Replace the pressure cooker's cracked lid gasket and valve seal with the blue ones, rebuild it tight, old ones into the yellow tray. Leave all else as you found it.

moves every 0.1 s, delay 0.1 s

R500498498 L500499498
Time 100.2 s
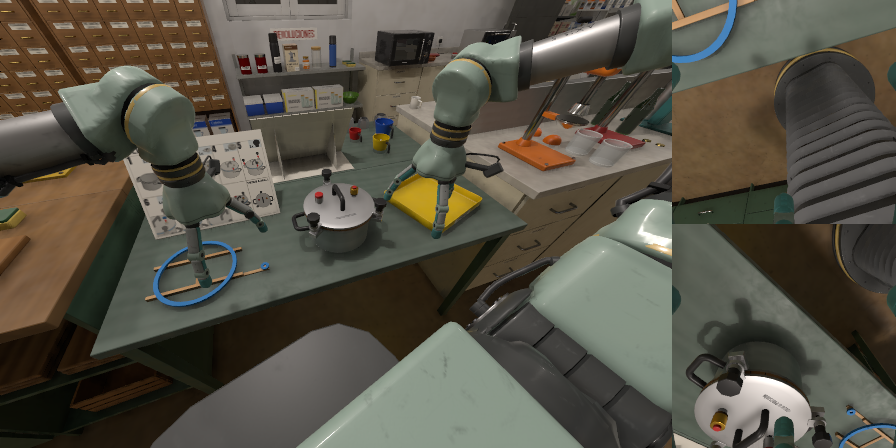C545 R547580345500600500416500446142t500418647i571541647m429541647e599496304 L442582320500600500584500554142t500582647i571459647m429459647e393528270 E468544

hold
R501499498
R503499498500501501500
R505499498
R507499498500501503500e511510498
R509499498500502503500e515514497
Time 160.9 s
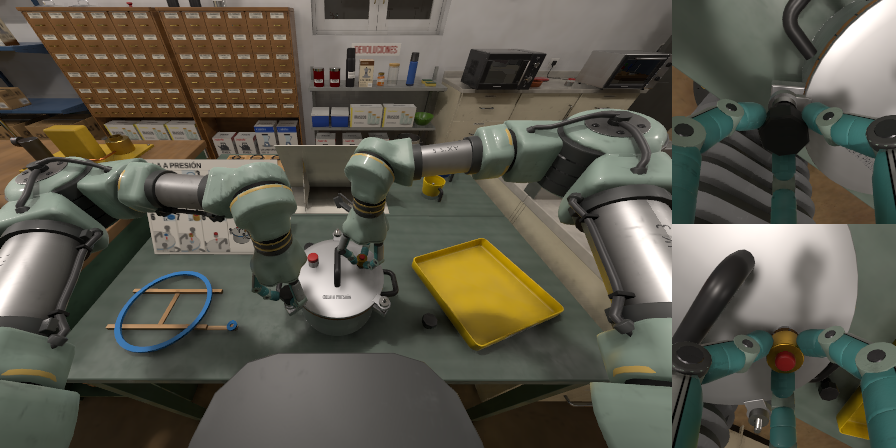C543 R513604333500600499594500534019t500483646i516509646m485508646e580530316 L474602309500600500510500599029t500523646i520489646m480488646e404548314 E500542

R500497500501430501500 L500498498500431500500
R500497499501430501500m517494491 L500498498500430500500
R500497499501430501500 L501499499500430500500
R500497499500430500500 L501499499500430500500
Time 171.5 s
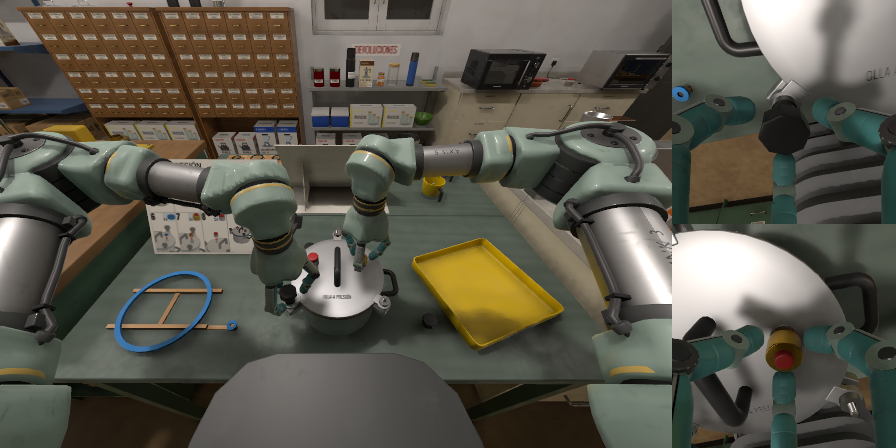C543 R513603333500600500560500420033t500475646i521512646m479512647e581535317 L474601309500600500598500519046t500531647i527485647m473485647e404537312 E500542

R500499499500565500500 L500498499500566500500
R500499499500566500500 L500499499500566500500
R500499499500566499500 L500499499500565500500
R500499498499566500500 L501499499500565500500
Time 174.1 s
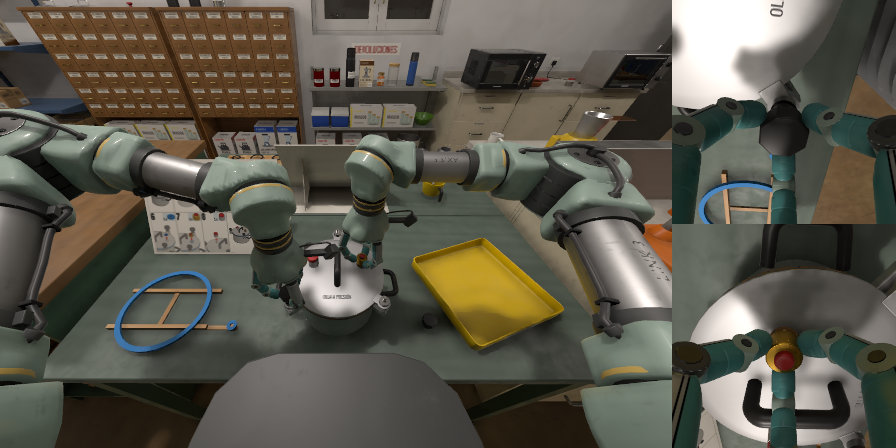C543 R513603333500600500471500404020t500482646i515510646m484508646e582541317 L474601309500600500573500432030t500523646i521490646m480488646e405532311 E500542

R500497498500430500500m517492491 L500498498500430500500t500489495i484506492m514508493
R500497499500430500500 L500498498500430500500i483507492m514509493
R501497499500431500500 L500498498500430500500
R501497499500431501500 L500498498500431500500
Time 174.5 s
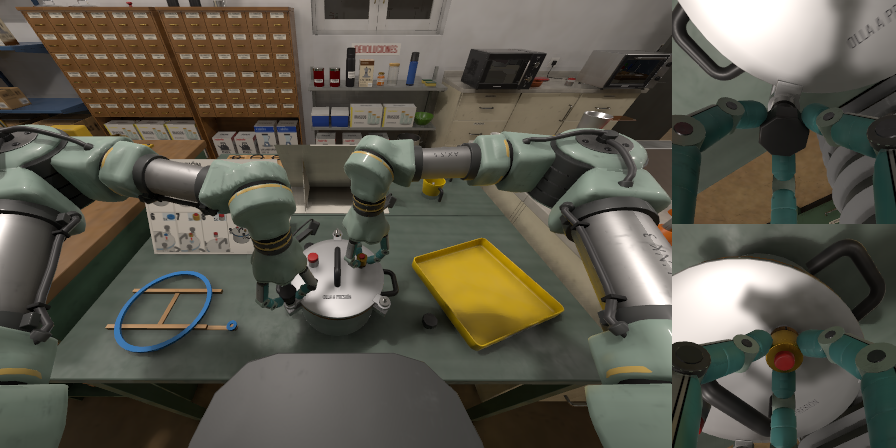C543 R513603333500600500540500409020t500482646i516510646m485509646e581537317 L474601309501600500600499496030t500522646i521490646m480488646e404535312 E500542

R501497499500431501500 L500498498500431500500
R500497499500430501500 L500498498500431500500
R500497499501430500500 L500498498500430501500
R500497499501430500500 L500498498500430501500i483505492
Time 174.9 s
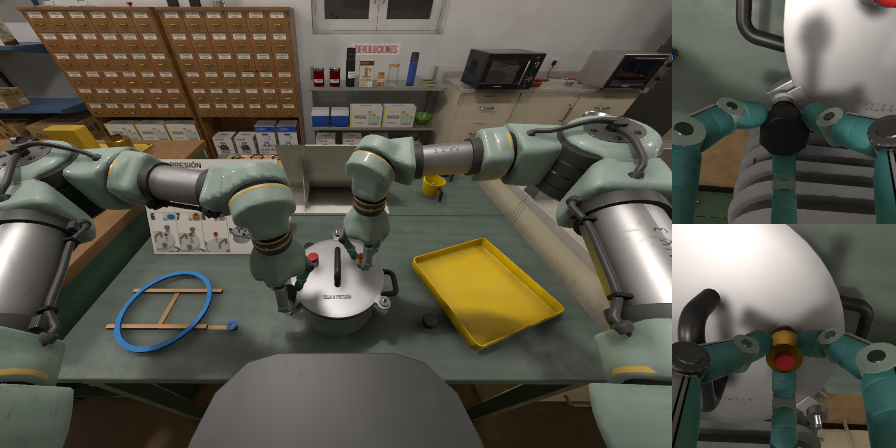C543 R513603333500600499594500465020t500482646i516510646m485509646e581533316 L474601309501600500572499569030t500523646i520490646m480489646e404541313 E500542

R500497499501431500500 L500498498500430500500
R500497499500431500500 L500498498500431500500
R500497499500431500500 L500498498500431500500
R500497499500430501500m517493491 L501498498500431500500
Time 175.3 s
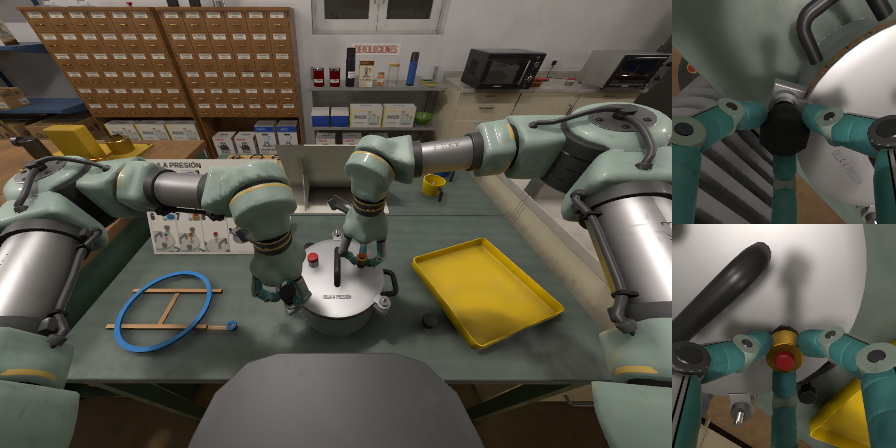C543 R513603333500600499585500552020t500482646i516510646m485509646e580528315 L474601309500600500490500600029t500523646i520489646m480489646e404548314 E500542

R500497499500430501500 L501498498500430500500e504522503
R500497499501430501500 L501498498500430500500
R499497498501430500500 L501498499500430500500
R499497498501431500500 L501497499500432500500
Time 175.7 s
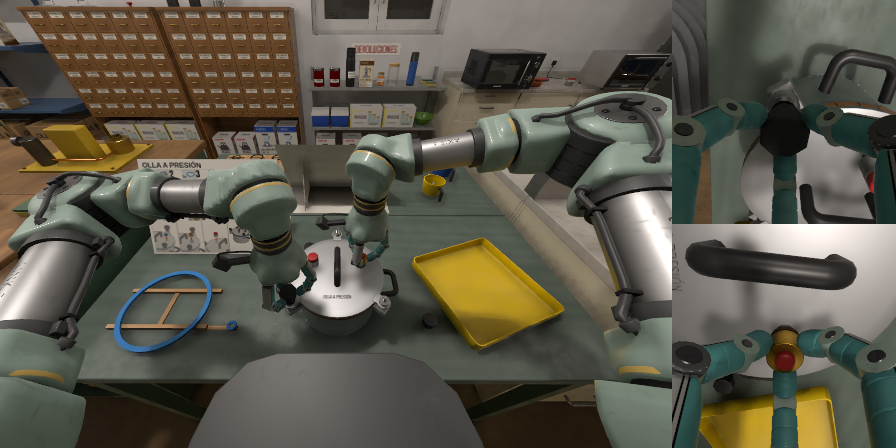C543 R514603333500600499531501595020t500482646i516510646m485509646e580526315 L474601309500600500428500570029t500523646i520489646m479489646e405553314 E500542

R499496498500438500500 L501497499500438500500
R499495498500448500500 L500497499500448500500i485507494
R500496498500467500500 L500497499500466500500
R500498498500483500500
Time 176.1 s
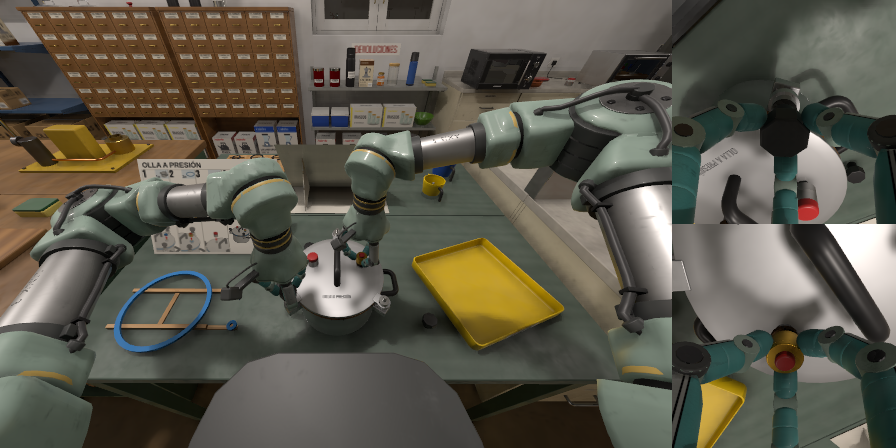C543 R513602333500600500454500589019t500483646i516509646m486510646e578523314 L474600309500600500400500497029t500522645i519489646m479489646e407560315 E500542

hold
Lt500493498i490504496m511504496
hold
Li490505496
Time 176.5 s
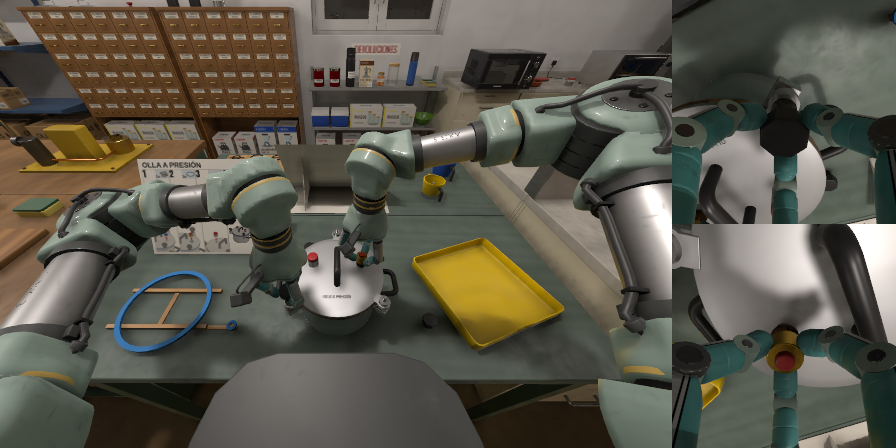C543 R513602333500600500446500584019t500483646i516509646m486510646e578523314 L474600309500600500401500489030t500523646i519489646m479489646e407560315 E500542

R500495498 L500496499t500493497m512505495
R500491499 L500491499
R502485501500503500500 L499484499
R506484505500508500500t500510495i487494493m513494493 L497480500
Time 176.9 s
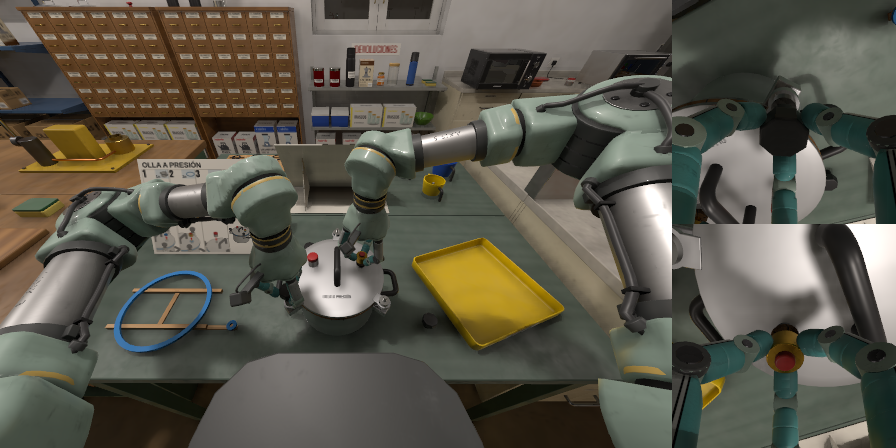C543 R513600333500600500446500584019t500483646i516509646m486510646e579522314 L474599309500600500401500489030t500522646i520489646m479488646e407559315 E500542

R516490515500520500500t500508496i489496495m510495495 L490484504500501500500
R527501526500532500500i488495494 L482493509500502500500
R536516535500545500500 L472509515500503500500
R540527539500555500500 L464524519500503500500
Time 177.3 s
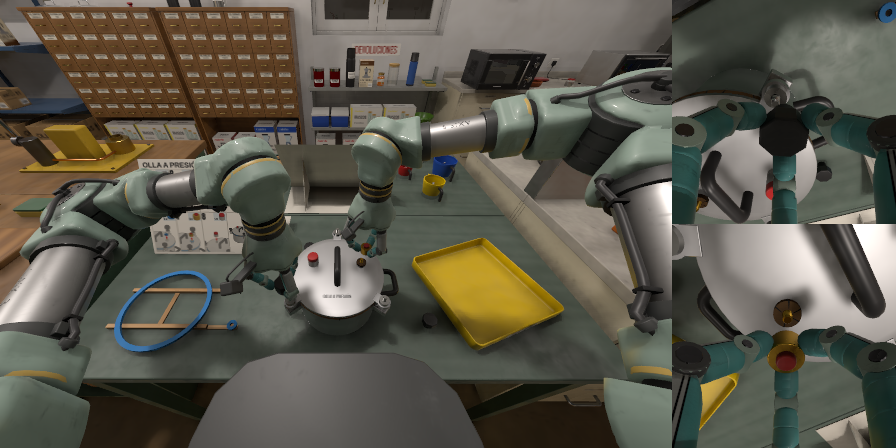C543 R519598339500600500468500595020t500483646i516510646m486510646e583523313 L470595311500600500400500490030t500522646i520489646m479488646e402556313 E500542

R539537539500561500500 L460536521500504500500
R537544536500563500500t501509496i487493494m512493494 L459542521500504500500
R532551531500563500500t501510496i485492493m514492493 L461546520500504500500
R527555525500561499500t501512495i484491492m516491492 L464548519501504500500t500492497i488506494m513506494
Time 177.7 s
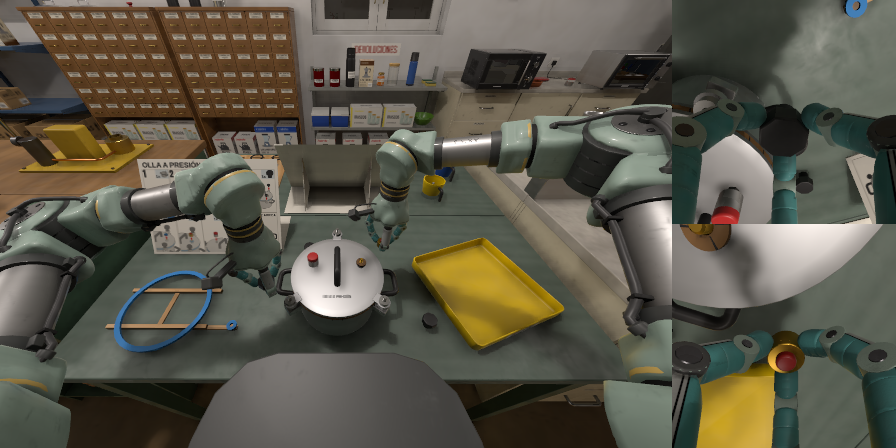C543 R530609350500600499528501596020t500483646i516510646m486510646e588531313 L459605318501600500400501494030t500522646i520489646m479488646e391560306 E500542

R520558517501554499500 L467549517501504501500t500491496i486507493m515507493
R513557510501544499500t501512494i484492491 L471549515501504501500t500489495i485508492m516508492
R507547504501528500500t501511494 L479545510
R503535501 L488538506
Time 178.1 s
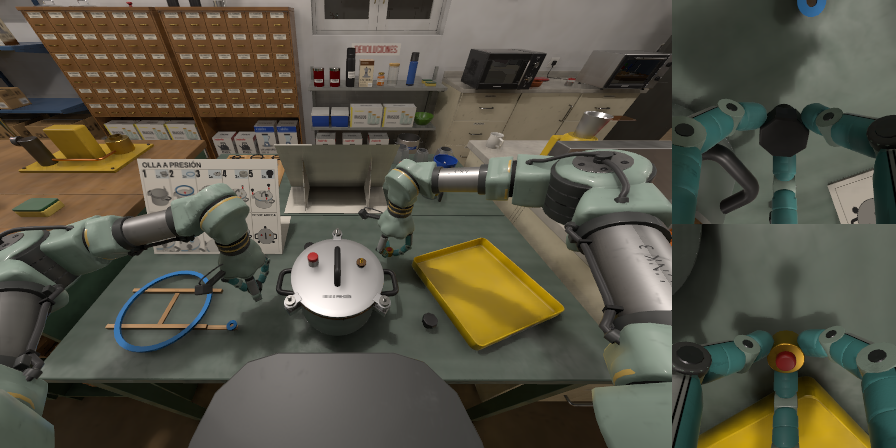C543 R538628358500600499580501560019t500483646i516510646m486510646e589545315 L447621324500600500400500499029t500522646i520489646m479488646e383568297 E500542

R501522499 L495529501500501500500t500490496
R500514499t501507497i490495495m511495494 L499521500t500494498i490505496m511505496
R500507499t501507497 L500514499
R500502499t501507497i488494495 L501510499
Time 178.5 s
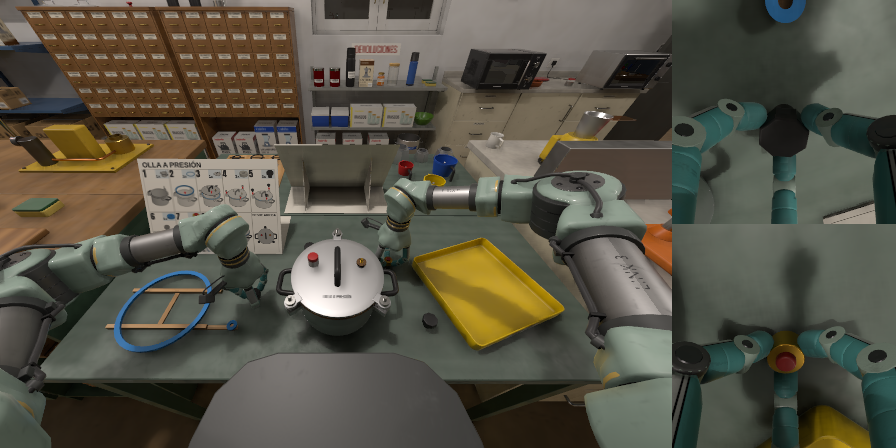C543 R539639358500600499587500550020t500483646i516510646m486510646e589553316 L444634326500600499400500500030t500523646i520489646m479488646e381575294 E500542

Rt501508497 L501506499m512505495
hold
hold
L500499499t500492497i487505495m513506495
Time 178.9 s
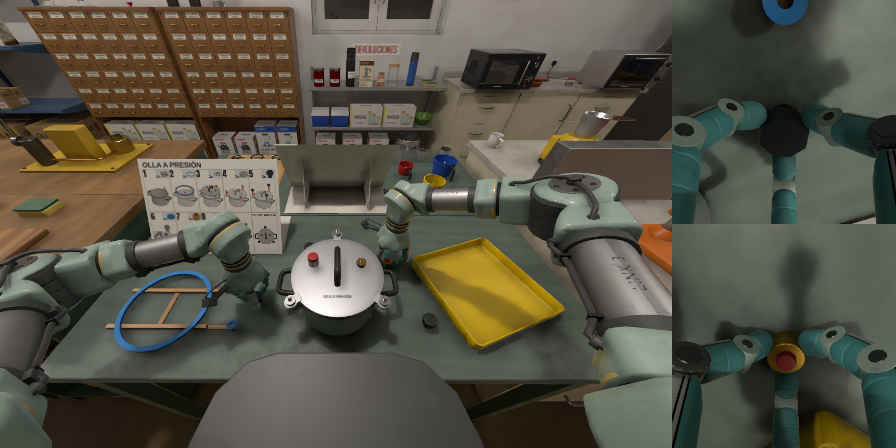C543 R539639358500600500587500550020t500483646i516510646m486510646e589553316 L444636326500600500400500500030t500523646i520489646m479488646e381576294 E500542

Lt500490496i486506493m515507493
R500499499t501506497i490495495m508496496 Lt500492497i489505495m512505495
R500499499500499500500t500502499i497498499m503498499 L500499499500501500500t500498499i496502499m504502499
R500499499500497500500t500499500i501500500m499500500 L500499499500503500500t500501500i501500500m499500500
R500499499500496500500t500498500i502501500m498501500 L501499499500504500500t500503500i502499500m498499500
R500498499500495500500t500497500i503502500m497502500 L501498499500504500500t500504500i503498500m497498500
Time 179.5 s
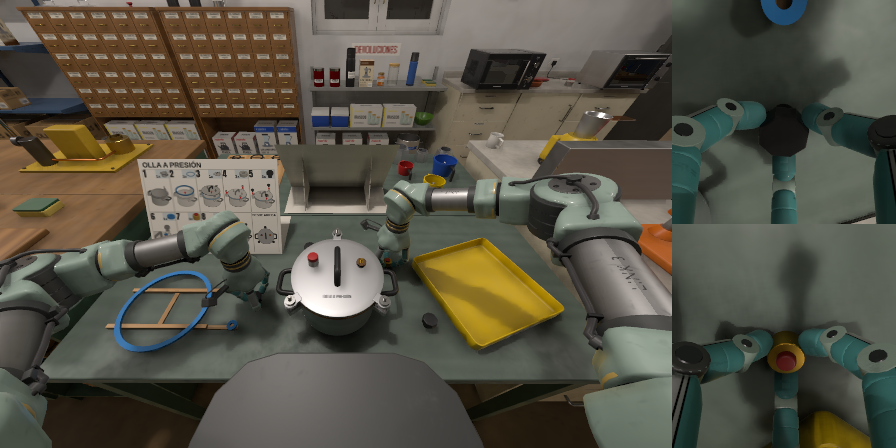C543 R539639358500600500586500551022t500482646i518511647m485511647e588553316 L444636326500600500400500502032t500524646i521488647m478488646e381576294 E500542

R500491499t500496500i503502500m497502500 L501492499t500504500i504498500m497498500
R500482499t500494500i504502500m495503500 L500484498501503500500t500507500i507496500m494496500
R500464498500497500500m495501500 L498474495501510500500
R498449496500494500500 L495467491500521500500i504497500
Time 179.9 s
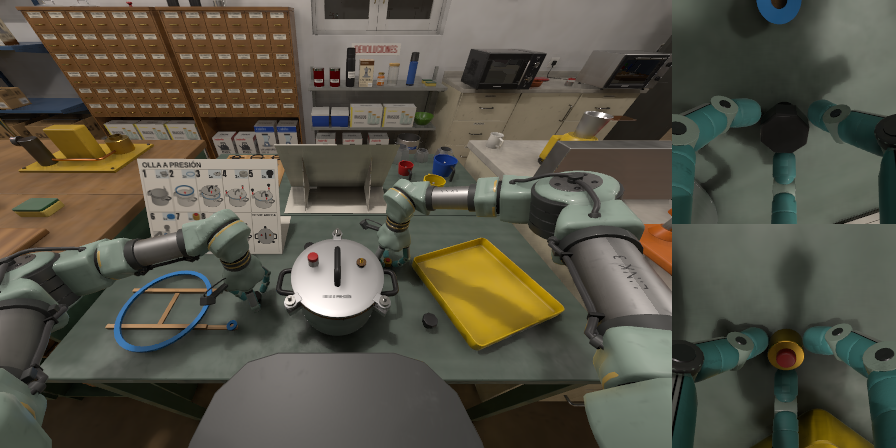C543 R538637358500600499584500555032t500477646i521513647m481513646e589550315 L444633326500600500400500506044t500530646i526486646m474485646e381573294 E500542

R494437492500489500500i501500500 L489467481500537500500
R489434486500486500500 L484472471500550500500
R481435479500483500500 L479480463500558500500
R474439472500482500500 L479485462500557500500
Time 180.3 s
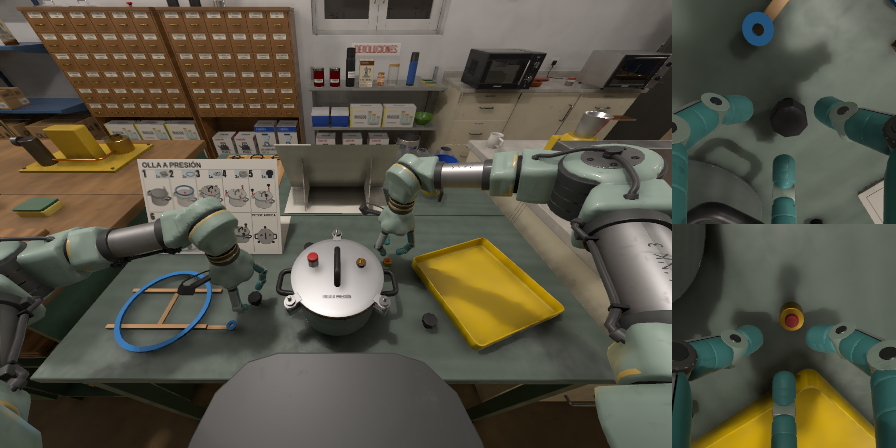C543 R536617356500600500576500564035t500475646i522513647m478513647e590536313 L440624319500600500412500547049t500532646i529484646m471483646e374564290 E500542

R467447466500482500500 L482490468499546500500
R462456461500482500500t500499500 L487494476499533500500
R459466457500483500500 L493496486500518500500
R459475458500485500500 L497498493
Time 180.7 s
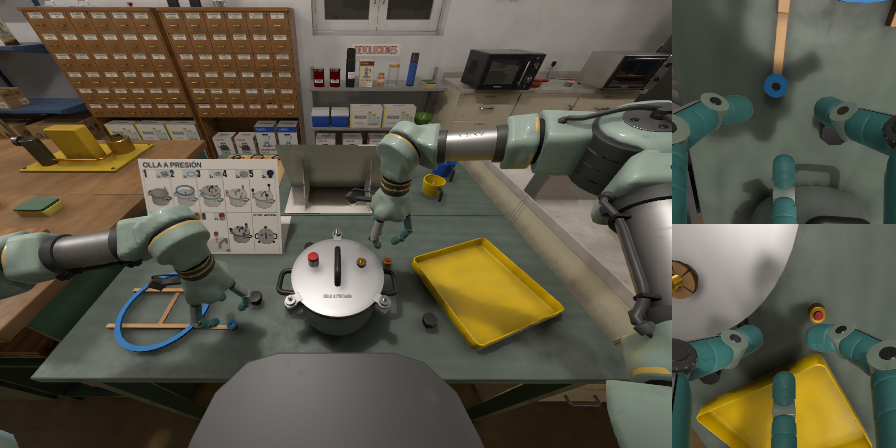C543 R527601347500600500563500577035t500475646i522513647m478513647e587527313 L435621310500600500444500583049t500532646i529484646m471483646e370561284 E500542

R467484464499489500500 L500498497500502500500
R477491474499493500500
R488495485
hold
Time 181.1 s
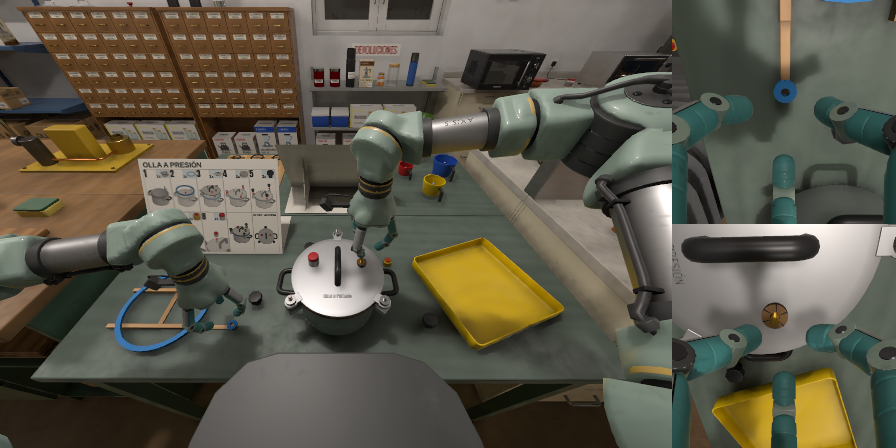C543 R514594334500600500551500586036t500474646i522513647m478513647e580522313 L434620309500600500450500587049t500532646i529484646m471483646e369560283 E500542

hold
R501499499
hold
Lt500501501
Lt500508503i506496502m494497502
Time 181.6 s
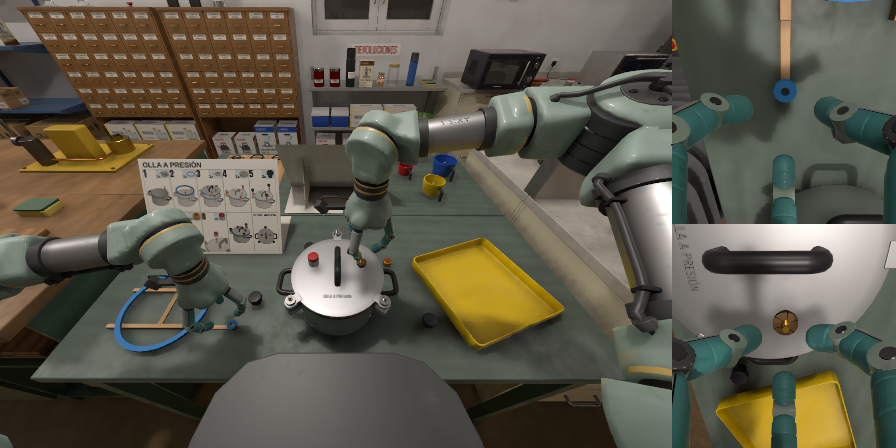C543 R514594333500600500550500586036t500474646i522513647m478513647e580522313 L434620309500600500450500587050t500532646i529484646m471483646e369560283 E500542

Lt500524505i520489504m480489504
Lt500536503i533481503m466481503
Lt500540498i536479498m464479498
Lt500528496
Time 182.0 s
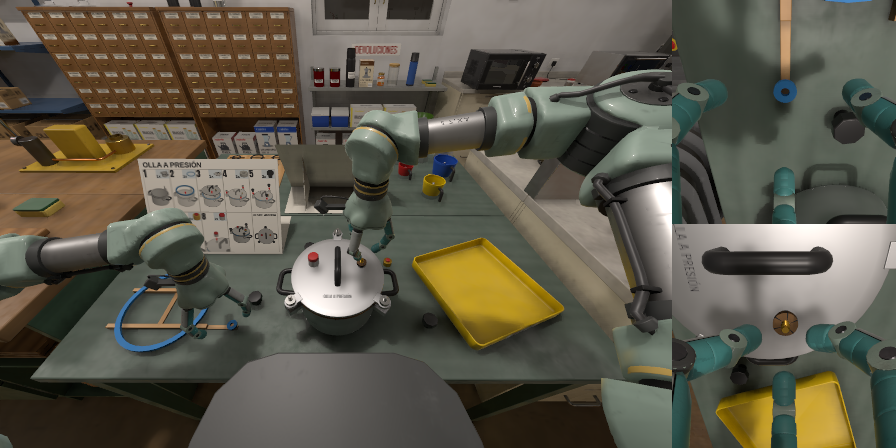C543 R514594333500600500550500586036t500474646i522513647m478513647e580522313 L434620309500600500450500586104t500561651i552470651m448470651e369560283 E500542

Lt500515496m487492496
Li505497498
hold
hold
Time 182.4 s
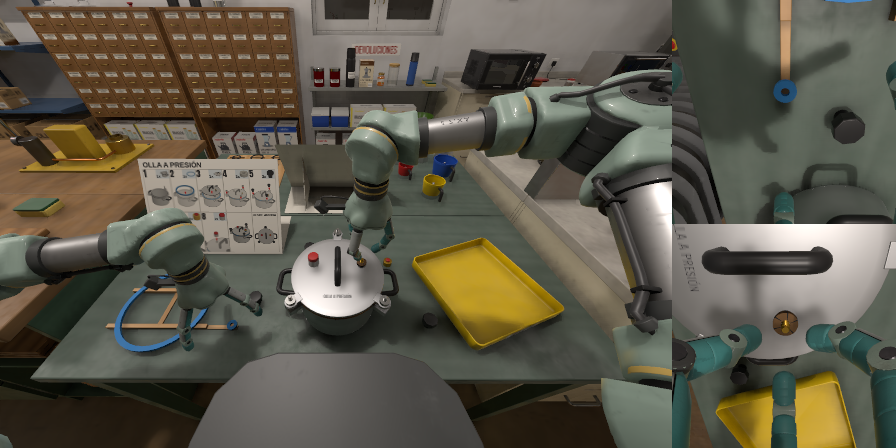C543 R514594333500600500550500586036t500474646i522513647m478513647e580522313 L434620309500600500450500586142t500582647i570459647m429459647e369560283 E500542

R501504499 L501505500t500495500i497502500m504502500
R501510499 L501511500t500487500i490506500m510506500
R501519499 L501516500i490506500m510506500
R501526500 L501516500t500490500i491505500m509506500
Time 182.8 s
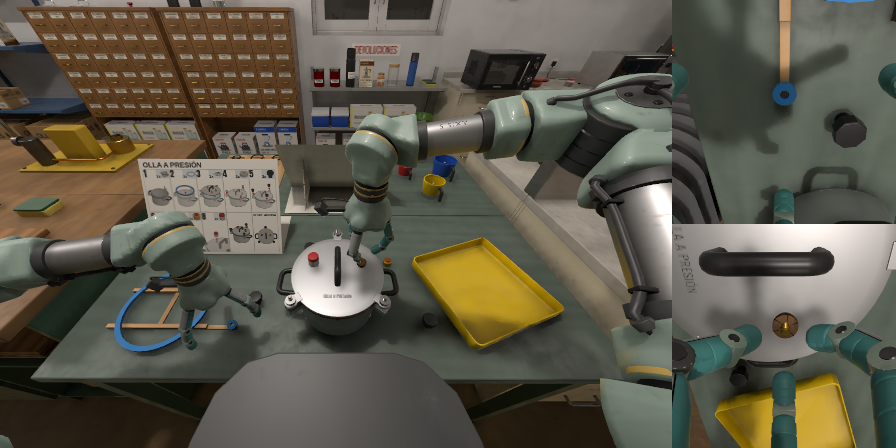C543 R513597333500600500550500586036t500474646i522513647m478513647e580523314 L434624309500600500450500586127t500571647i562464647m438464647e369562283 E500542

R501526500 L501511500t500494500i491505500m509505500
R501521499 L501506499t500495500i491506500m510505500
R501514499 Lt500495500i491505500m510505500
R501510498 Lt500494500i491505500m510506500
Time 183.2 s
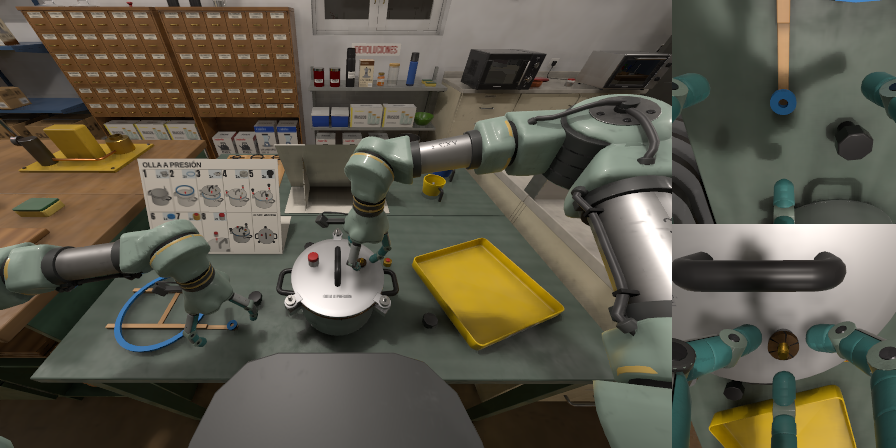C543 R514605333500600499550500586036t500474646i522513647m478513647e580528316 L434627309500600500450500587106t500564647i552470647m448470647e369563282 E500542

Lt500493500i490505500m510506500
Lt500492500i490506500m510506500
Lt500492500i490506499m510506497
Lt500492500i490506494m510506493
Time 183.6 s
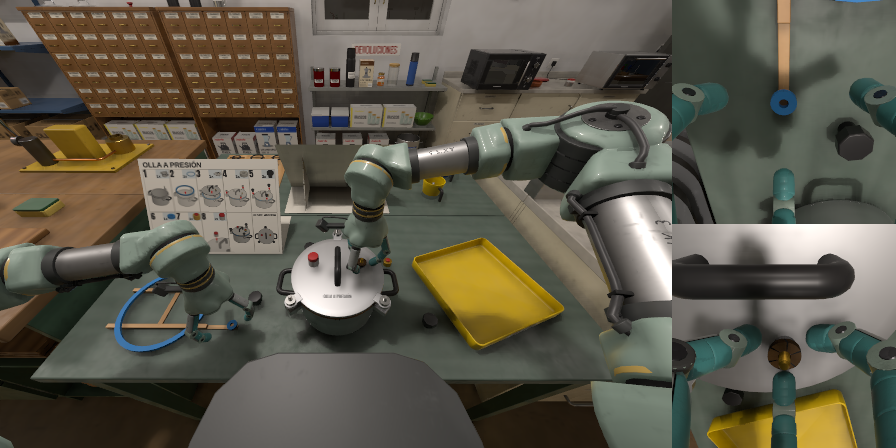C543 R513607333500600500550500586036t500474646i522513647m478513647e579529316 L434627309500600500450500586086t500556647i542475647m458476647e369563282 E500542

Lt500492500i490506490m510506489
Lt500492499i489506487m510506488
Lt500489494i490506491m510506492
Rt500504500i496497500m504498500 Lt500488490i491505495m508505496
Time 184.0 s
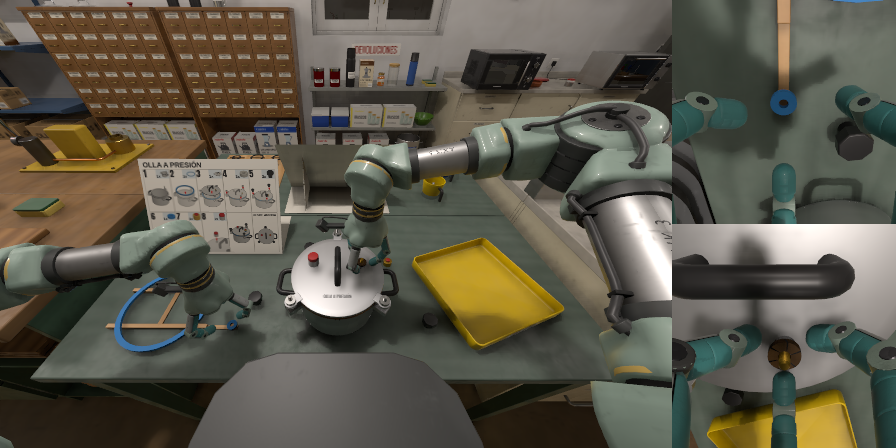C543 R514607333500600500550500586036t500474646i522513647m478513647e579529316 L434627309500600500450500586055t500544645i528484634m473484634e369563282 E500542

Lt500488488i497502498m503502499
Ri496497500m504498500 Lt500488491i496502499m503502500
Rt500504500i495498500m504497500 Lt500491495
Rt500504500i496498500m504498500 Lt500493498i498501500
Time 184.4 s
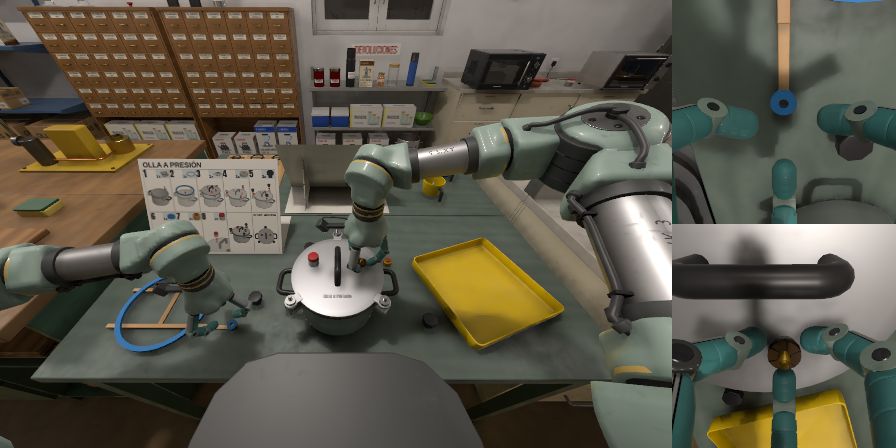C543 R514607333500600500550500586027t500478646i519510647m481511647e579529316 L434627309500600500450500586039t500531634i523487633m477487633e369563282 E500542

Rm503498500 Lt500504503i498502499m503502498
Ri496498498m504498498 Lt500507503i500501500m500500499
R501499499t500505498i491495496m509495496 Lt500501499
Rt500507497i489494494m511494494 Lt500492497i499501500m501500500
